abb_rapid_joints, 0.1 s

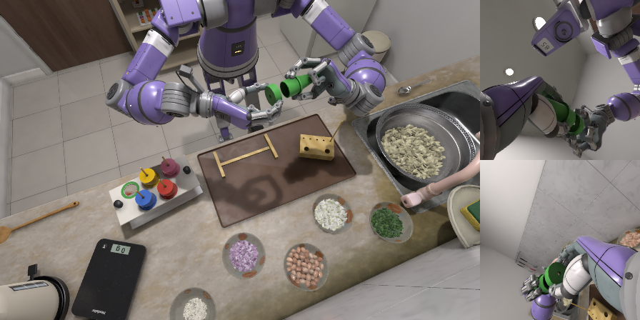R joints 65 52 -29 115 104 -39 70, 472 -65 400, -17 99 -1, 98 16 -8, 42, tips 15 17 124, 23 75 125, 6 74 125, -10 43 55. L joints 76 35 -49 87 -2 65 47, 460 2 399, 14 -99 6, 67 5 -74, 33, tips 15 -22 124, 24 -70 125, 7 -70 125, -10 -43 56. Torso joints 493. Base. Camera 814 -256 855, -42 13 -90, 34 94 -2
T_ROB_R: MoveAbsJ [65.2,52.3,-28.7,115.2,104.2,-39.0,69.9], vmax, fine, tool0;
T_ROB_R: g_MoveTo 42.4;
T_ROB_R: Set_thumb [15.4,17.4,124.3];
T_ROB_R: Set_index [22.8,75.2,125.0];
T_ROB_R: Set_middle [6.1,74.5,125.0];
T_ROB_R: Set_ring [-9.9,42.9,55.4];
T_ROB_L: MoveAbsJ [76.5,35.4,-49.4,87.3,-2.5,64.8,47.3], vmax, fine, tool0;
T_ROB_L: g_MoveTo 33.0;
T_ROB_L: Set_thumb [14.9,-22.1,123.9];
T_ROB_L: Set_index [24.0,-70.3,125.3];
T_ROB_L: Set_middle [6.6,-70.0,125.1];
T_ROB_L: Set_ring [-9.8,-42.7,55.7];
Set_torso [493.3];
Set_base [0.0,0.0,0.0];

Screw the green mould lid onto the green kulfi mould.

T_ROB_R: MoveAbsJ [67.1,51.3,-31.3,116.7,99.7,-37.8,74.3], vmax, fine, tool0;
T_ROB_R: g_MoveTo 27.4;
T_ROB_R: Set_thumb [17.8,49.2,115.2];
T_ROB_R: Set_index [21.2,57.2,121.0];
T_ROB_R: Set_middle [5.5,58.9,120.1];
T_ROB_R: Set_ring [-9.8,42.5,55.7];
T_ROB_L: MoveAbsJ [76.2,35.3,-49.2,87.4,-2.4,64.7,46.9], vmax, fine, tool0;
T_ROB_L: g_MoveTo 18.0;
T_ROB_L: Set_thumb [17.4,-51.2,114.9];
T_ROB_L: Set_index [21.5,-53.5,120.4];
T_ROB_L: Set_middle [6.0,-55.3,119.6];
T_ROB_L: Set_ring [-9.8,-41.9,56.5];
Set_base [0.1,-0.2,0.0];
